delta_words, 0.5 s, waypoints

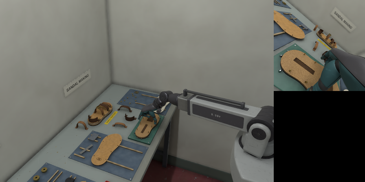R 61 894 1134, -2 100 -1, -92 -1 39, 65, tips 15 -10 122, 16 103 119, 6 38 90, -9 31 79, -18 32 70. Base. Camera 1758, 0 51 86, 100 0 0

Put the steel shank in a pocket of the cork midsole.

R left 33 up 16 near 19 tipnear 1 cw 2 close 16t499512500i499489503m500498497r500500500l500500501
